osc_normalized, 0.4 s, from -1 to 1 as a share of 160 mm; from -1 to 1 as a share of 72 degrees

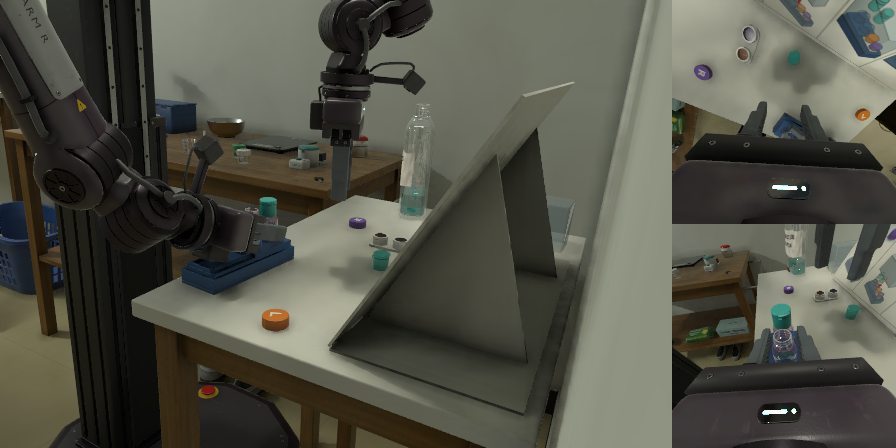R 262 -41 47, 6 95 -31, 100 -7 0, 36. L 345 20 112, 0 0 -100, 42 -91 0, 48. Base. Camera 691 -599 289, -47 83 -31, 86 51 5

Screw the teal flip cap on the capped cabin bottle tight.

[0.001, 0.003, 0.000, 0.000, 0.000, 0.000, 0.99, 0.352, 0.080, -0.219, -0.002, 0.005, 0.074, 0.12, 0.000, 0.000, 0.000]
